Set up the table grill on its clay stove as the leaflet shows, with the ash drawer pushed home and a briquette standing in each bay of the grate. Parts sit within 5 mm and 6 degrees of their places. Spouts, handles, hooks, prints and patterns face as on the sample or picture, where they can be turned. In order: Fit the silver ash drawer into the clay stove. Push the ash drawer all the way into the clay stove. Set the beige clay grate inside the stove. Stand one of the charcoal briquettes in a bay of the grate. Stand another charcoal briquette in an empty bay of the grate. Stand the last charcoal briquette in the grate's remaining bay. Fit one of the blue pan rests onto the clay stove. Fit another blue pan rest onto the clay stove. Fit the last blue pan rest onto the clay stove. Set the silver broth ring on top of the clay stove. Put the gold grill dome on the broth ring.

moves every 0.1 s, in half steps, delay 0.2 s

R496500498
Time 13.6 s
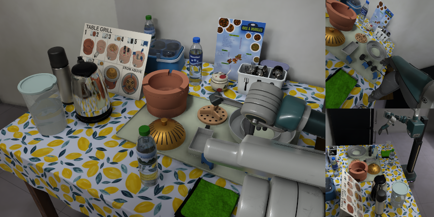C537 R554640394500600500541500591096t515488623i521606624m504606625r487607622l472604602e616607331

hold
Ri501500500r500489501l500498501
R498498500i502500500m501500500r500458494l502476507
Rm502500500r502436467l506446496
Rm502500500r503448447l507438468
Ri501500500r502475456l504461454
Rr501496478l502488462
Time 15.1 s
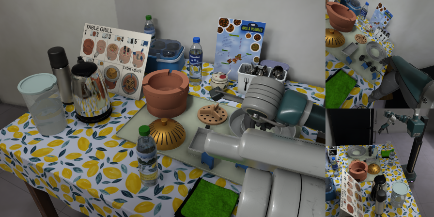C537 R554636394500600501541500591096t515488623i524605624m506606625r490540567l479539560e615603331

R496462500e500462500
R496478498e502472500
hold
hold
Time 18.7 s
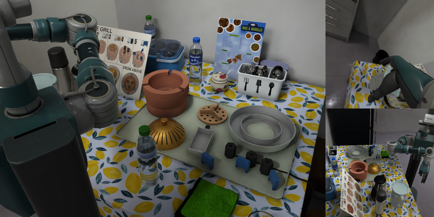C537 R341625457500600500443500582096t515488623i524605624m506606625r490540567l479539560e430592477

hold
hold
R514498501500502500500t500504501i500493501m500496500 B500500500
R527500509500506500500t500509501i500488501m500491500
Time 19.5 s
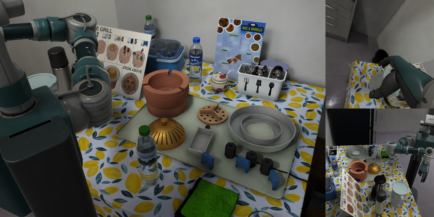C537 R345626459499600500447500585082t515498624i524592626m506596625r490540567l479539560e428592480

R617524535500522498500t500514500i500489500m500488500
R615528537500520498500t500506500i500495500m500489500
R613530537500520498500t500504500i500496500m500495500
R615530535500520498500t500503500m500496500
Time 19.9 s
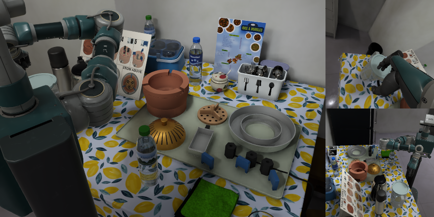C537 R370630468499600500461499592052t515513624i524578626m506581625r490540567l479539560e450592483

R617530533500520498500t500502500i500497500m500499500r500500499
R617530535502520498500t500509499i500495499m500495499r500500497l500501498
R615530535502520498500t500501500i500499500m500499500r500500499l500501500
R615532535500520498500i500502500l500500501
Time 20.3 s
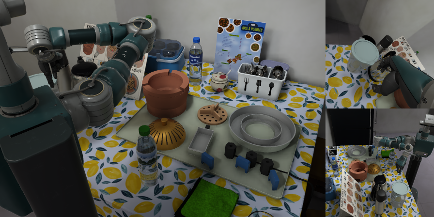C537 R395637476499600500475499597045t515516624i524575626m506576625r490540566l479539559e477599480

R615530535500520498500m500502500r500500501
R615530535500520498500
R615530535500520498500
R617530537500520498500
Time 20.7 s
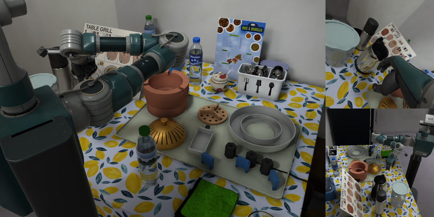C537 R421644485500600501490499600043t515518624i524576625m506576625r490540566l479539560e503606466

R617530537502520500500
R615532535502520500500e564510396
R615532535502520498500
R615532535500520498500
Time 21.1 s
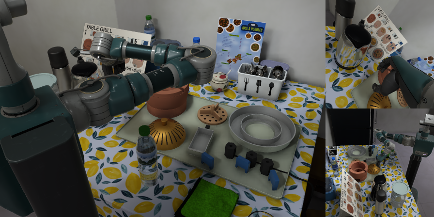C537 R446651493500600501505499600044t515517624i524576625m506576625r490540566l479539560e522610445

R615534535500522500500
R611538535502522500500
R598538529502520498500
R582536524500516498500
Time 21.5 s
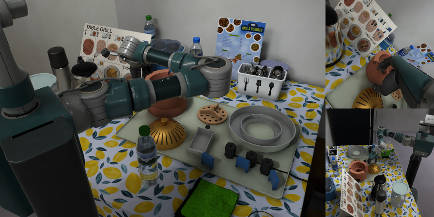C537 R471659502500600500521500598044t515517624i524576625m506576625r490540566l479539560e531610426

R557528517500512500500
R533520511502508500500
R512516503
R502514500
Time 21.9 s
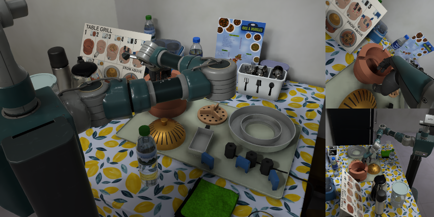C537 R487666507500600500531500595044t515517624i524576625m506576625r490540566l479539560e533607419

R498512498
Re500532500
R498502498e502530500
Re500524500
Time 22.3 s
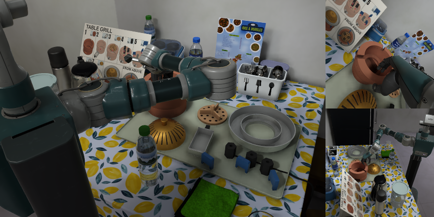C537 R488669507500600501532499595044t515517624i524576625m506576625r490540566l479539560e533607419

hold
hold
hold
hold
hold
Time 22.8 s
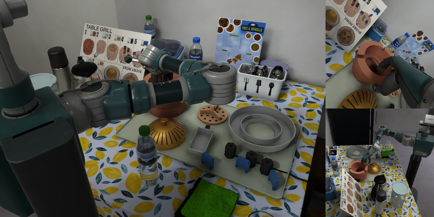C537 R488669507500600501532499595044t515517624i524576625m506576625r490540566l479539560e533611418

R496498498
hold
R496498498
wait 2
R496504502
R492510503498502500500
R490518503
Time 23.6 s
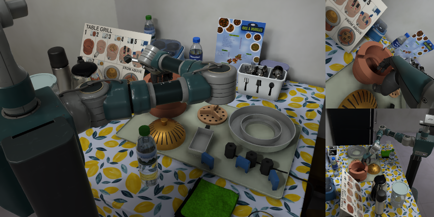C537 R488669507500600501532499595044t515517624i524576625m506576625r490540566l479539560e533611418

R490526503500502502500
R494528501
R498526500t500503500i500497500m500498500
R500520500t500506500i500495500m500496500
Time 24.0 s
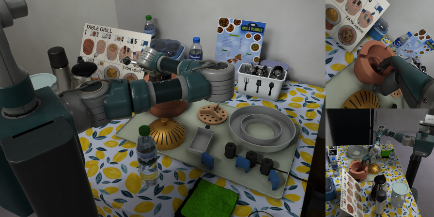C537 R486673508500600500533500594044t515517624i524576625m506576625r490540566l479539560e532610421

R498512500i500495500m500496500
R498506498t500505500i500495500m500496500
Rt500504500i500495500m500496500
Rt500504500i500495500m500496500
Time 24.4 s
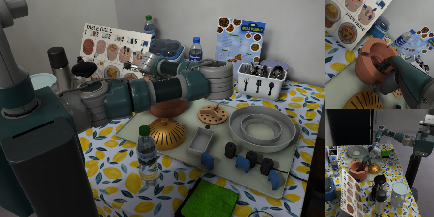C537 R486677508499600500533500594036t515522624i524572625m506573625r490540566l479539560e532610423

Rt500504500i500495500m500496500
Rt500504500i500499500m500496500
Rt500499500m500496501
Rt500501499i500498499m500501500
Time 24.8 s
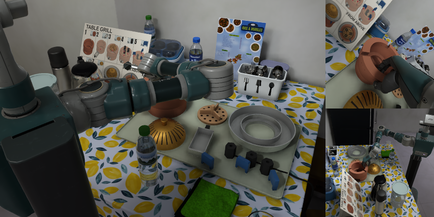C537 R486678508499600500533500594027t515526625i524568626m506568625r490540566l479539560e532610423

Rt501512497i499492498m500496498r500500499l500500499
Rt502525492i498487496m500491495r500500497l501500497
R500498496500498500500t503532488i498483495m500486494e502506496
R505498494500496500500r500500497e503504490
R511498493500492500500t503530489r500500497l501500497e505500484
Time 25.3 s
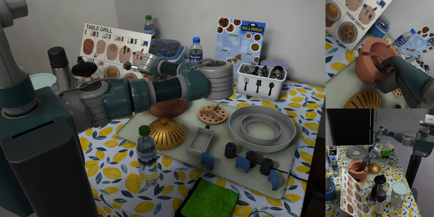C537 R486678508499600500533500594024t515528624i523566625m506566624r490540564l479539558e532610423

R517498492500488500500e505500472
R523498488500486500500r500500497
R525498486500486500500r500500497l500500498
R527498487500486498500
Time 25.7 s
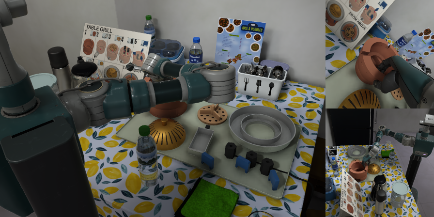C537 R489678507499600500526500596023t516528624i524566625m507566624r490540561l479539555e533611419

R527498489500484498500r500501498l500500498
R527498491500486500500
R523498492500488500500t501523492i498488496m499491496l500501499
R517498494500492500500t500508498i499496499m500497499r500499500l500500501
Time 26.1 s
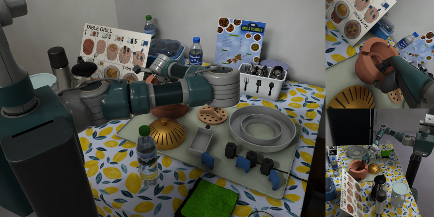C537 R494678505499600500515500599023t516528624i524566625m507566624r490540558l479539553e534609412

R510498497500496500500t500499500i500501500m500501500r500499501l500500501
R506498499t500499500i500501500m500501500
Rt500498500i500502500m500502500
Rt500498500i500502500m500502500
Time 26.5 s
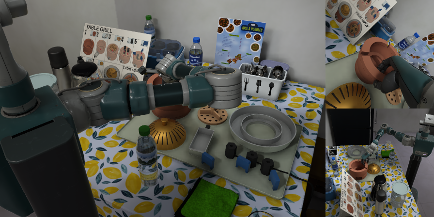C537 R497678504499600500510500599026t516526624i524567626m507567625r491539559l479539553e535608409

Rt500494500i500505500m500505500r500500501l500500501
Rt500493500i500507500m500507500r500500502l501499502
Rt499494500r499501505l501499503
Rt499497500m499503501
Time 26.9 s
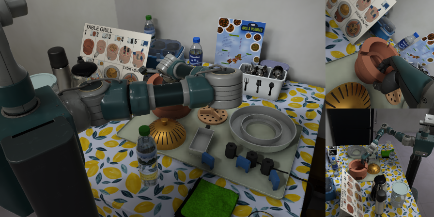C537 R498678504499600500511500599034t516522624i524571626m507571625r491539559l479539554e535608409

Rl500500502
R496500498r500500502l500500502
R496500500r500500502
R496500500r500500502
Rl500500501
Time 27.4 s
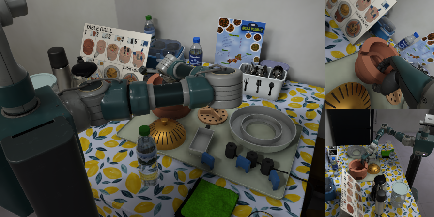C537 R498678504499600500511500599043t515518624i524576626m506575626r490540564l479538557e535608409

Rl500501501
hold
R498496498
R498492498
R498484500
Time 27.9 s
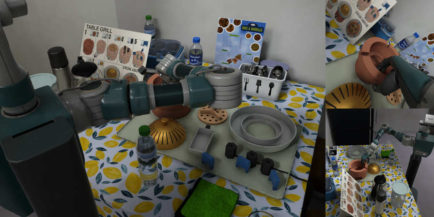C537 R497678504499600500511500599043t515518624i524576626m506575626r490540566l478539559e535608409

R498476500500498500500
R498472498e501504492
R498470498
R498472500
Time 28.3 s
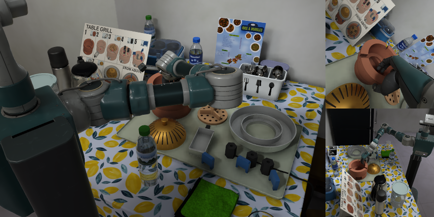C537 R497674504499600500510500600043t515518624i524576626m506575626r490540566l478539559e535607408

R498482498
R496490498
hold
R498498500
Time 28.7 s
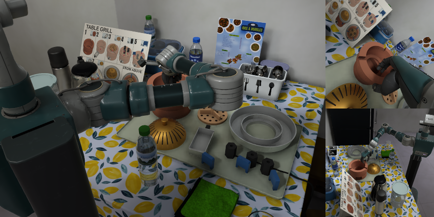C537 R497669504499600500510500600043t515518624i524576626m506575626r490540566l478539559e535607407

hold
hold
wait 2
Re497478508
Re497458508
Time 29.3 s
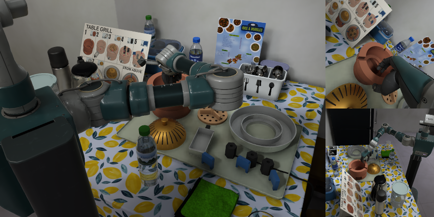C537 R497669504499600500510500600043t515518624i524576626m506575626r490540566l478539559e535607407

Re495448510
R498498500e493446511
Re491448513
Re489450515
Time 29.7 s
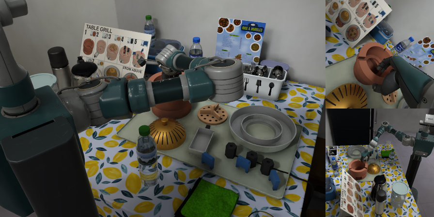C537 R497669504499600500510500600043t515518624i524576626m506575626r490540566l478539559e534600408

R498498500e486450517
R498498500502500498500e484450519
Re482452520
R496498500e480454522
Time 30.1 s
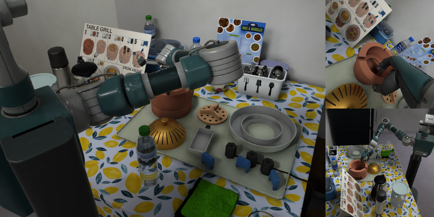C537 R497669504499600500510501600043t515518624i524576626m506575626r490540566l478539559e532589411

Re478454522
Re476456524
Re476458524
Re476464524
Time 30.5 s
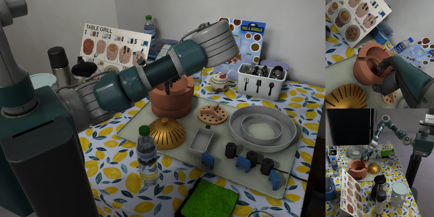C537 R497669504500600500510500600043t515518624i524576626m506575626r490540566l478539559e527578415

hold
hold
hold
R498500498
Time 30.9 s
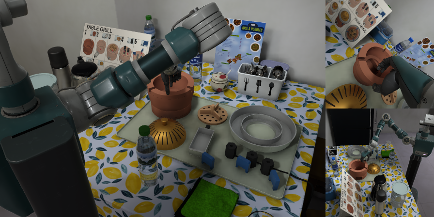C537 R497669504500600500510500600043t515518624i524576626m506575626r490540566l478539559e523571419

hold
B501500501
B503499510
B507498527
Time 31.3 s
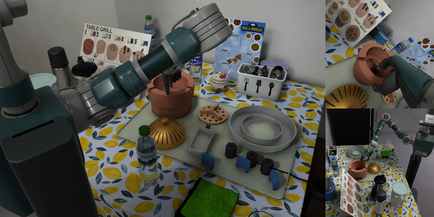C537 R497669504500600500510500599043t515518624i524576626m506575626r490540566l478539559e523571419

B511497545
B515496558
B517496562
B516496558
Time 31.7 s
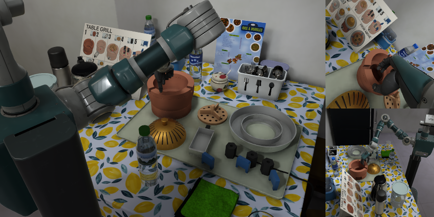C537 R486669511499600501503500600043t515518624i524576626m506575626r490540566l478539559e518571428

B512497547
B508498531
B503499513
hold
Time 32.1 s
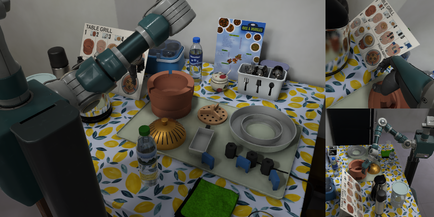C537 R456669527500600500485500599043t515518624i524576626m506575626r490540566l478539559e503571450

hold
hold
hold
hold
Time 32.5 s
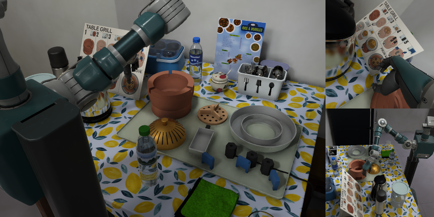C537 R453669528500600500483500599043t515518624i524576626m506575626r490540566l478539559e501571452

hold
Re487486509
Re479478512
Rm500501500e477478512
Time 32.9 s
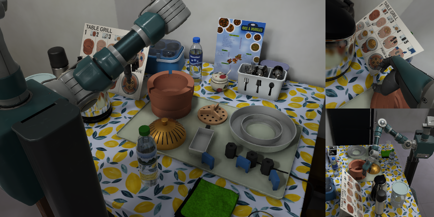C537 R453669528500600500483500599043t515518624i524576626m506575626r490540566l478539559e501571452

R504496500500496500500
R512494505500494500500
R525490510500488500500
R538486518500484500500
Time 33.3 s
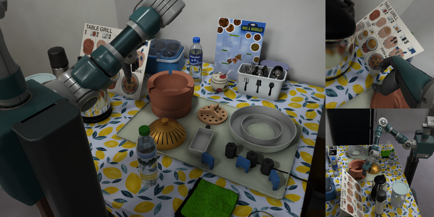C537 R453669528500600500482500598043t515518624i524576626m506576626r490540566l478539559e496566454

R546484522500480500500
R548486527502478500500e396448554
R549490529502476500500e423482553
R558496528500476500500e453508548
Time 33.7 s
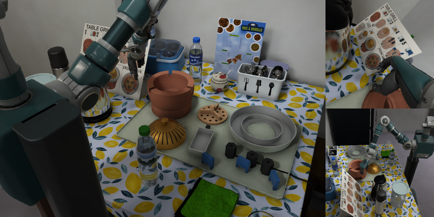C537 R462667532499600500472500596043t515518624i524576626m506576626r490540566l478539559e484556457

R564498528500476500500e478526544
R562500528500476502500e498538540
R556504525500478502500e511544535
R550508521500480500500e517546532
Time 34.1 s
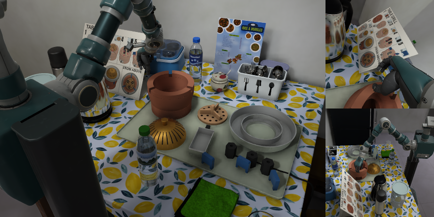C537 R474665539500600500455500589043t515518624i524576626m506576626r490540566l478539559e472555467

R539508516500482498500e516542526
R523506508500488500500
R512508503500494500500
R504512500
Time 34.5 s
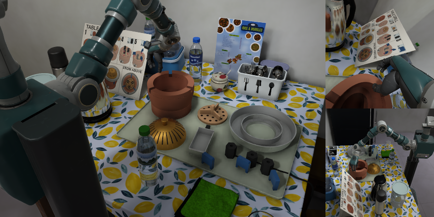C537 R485667544499600500442500581043t515518624i524576626m506576626r490540566l478539559e475563473

R500512498
R498508498
hold
hold
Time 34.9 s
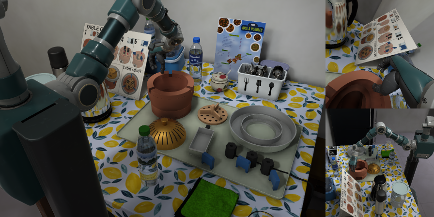C537 R487670545499600499439500579043t515518624i524576626m506576626r490540566l478539559e476566474

hold
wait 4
R502498496
R505498494
hold
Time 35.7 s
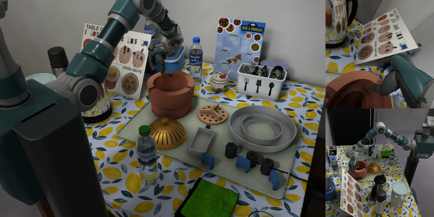C537 R487670545499600500439500580043t515518624i524576626m506576626r490540566l478539559e476566474

hold
R500500496
R498504496
R498510496
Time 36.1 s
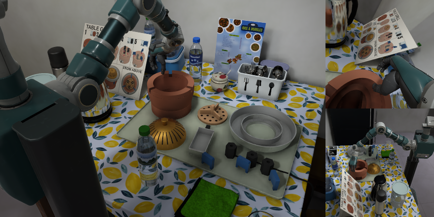C537 R487670545499600500439500580043t515518624i524576626m506576626r490540566l478539559e476566474

R498520496
R498526496
R498528498
R498524498t500503500i500497500m500496500
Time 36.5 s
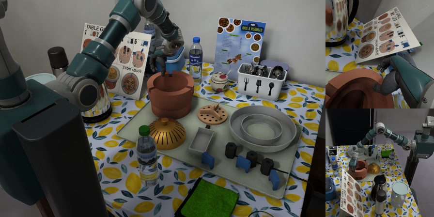C537 R487673544499600500439500580043t515518624i524576626m506576626r490540566l478539559e477567475

R498518496t500505500i500494500m500494500
R500510496t500505500
R500504496t500505500i500494500m500494500
Rt500504500i500494500m500494500
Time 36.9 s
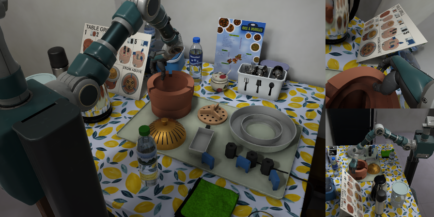C537 R487678544499600500439500580036t515521624i524572626m506572626r490540566l478539559e479571476

R498500498t500504500i499499500m500494500
Rt500504500m500500499
Rt500504500
Rt500505500
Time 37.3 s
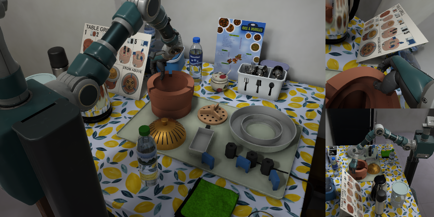C537 R487679545499600500439500580027t515526624i524568626m506567626r490540566l478539559e479571476

Rt500502500
Rt501510497i500493498m500493498r500500499l501500499
Rt502521493i499486497m499487496r500500497l501500497
R498498496500498500500t503529488i498482495m499484494
R495498491500496500500r500500497
R491498489500494500500t503529488m500485494r500500497l501500498
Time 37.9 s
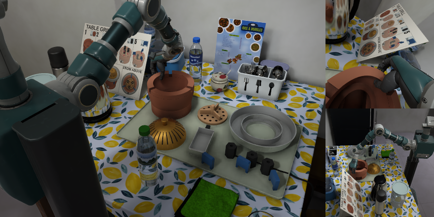C537 R487679544499600500439500580023t516530624i524568625m506568625r490540565l479539558e479571476

R485498485500492500500l501501498
R482498482500488500500r500500497l500500498
R480498480500486500500r500500497l500500498
R480498478500486500500
